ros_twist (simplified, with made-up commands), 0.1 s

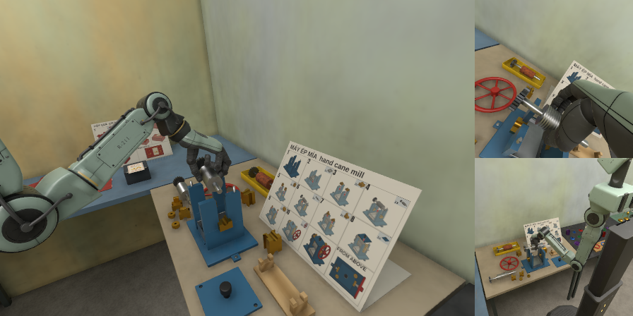R 528 126 224, -2 5 -100, 98 -20 -3, 43, tips 19 26 148, 30 87 150, 8 88 150, -13 52 68. Base. Camera 261 -510 553, 47 79 -38, 83 -54 -10

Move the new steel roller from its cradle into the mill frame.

twist: {linear: {x: -0.006, y: 0.006, z: -0.046}, angular: {x: -0.12, y: -0.07, z: 0.21}}
gripper: {position: 0.028}
thumb: {thumb_x: 0.000, thumb_y: 0.000, thumb_z: 0.000}
index: {index_x: 0.000, index_y: 0.000, index_z: 0.000}
middle: {middle_x: 0.000, middle_y: 0.000, middle_z: 0.000}
ring: {ring_x: 0.000, ring_y: 0.000, ring_z: 0.000}
cmd_vel: {linear: {x: 0.000, y: 0.000}, angular: {z: 0.00}}
